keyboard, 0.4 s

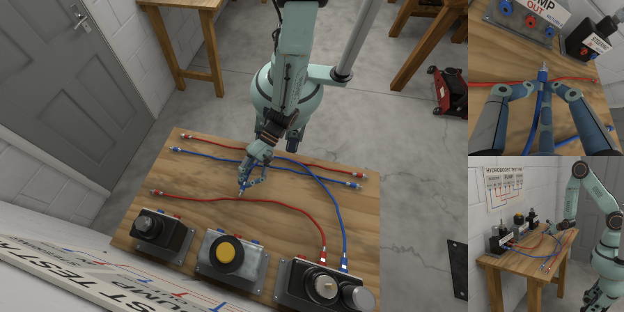R -26 671 290, -55 54 -64, -80 -10 59, 4, tips 0 -20 145, 6 2 148, -3 3 147. Base. Camera 1631, -7 86 50, 100 8 0

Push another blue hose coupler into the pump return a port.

> d45 f3 s72 q3 z41 thumb 0 -4 4 index 3 1 7 middle -2 1 7
